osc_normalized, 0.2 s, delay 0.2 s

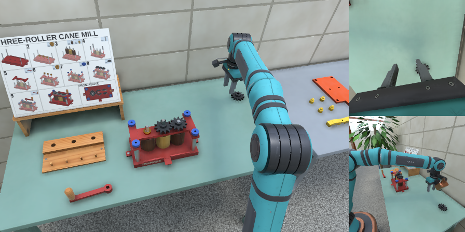R 641 -511 131, 0 1 -100, 93 -38 -1, 47. Camera 127 289 869, 51 -47 -72, -65 -76 4

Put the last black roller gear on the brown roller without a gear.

[0.015, -0.191, -0.179, -0.002, -0.004, 0.015, 0.15]
